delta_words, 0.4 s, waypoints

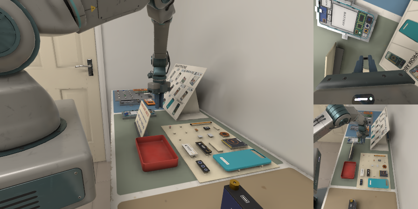R 14 247 800, 0 100 0, 79 0 61, 14. Base. Camera 323, 0 29 96, 100 -1 0

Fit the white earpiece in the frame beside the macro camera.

R left 37 down 21 away 51 cw 23 close 2 B500500500
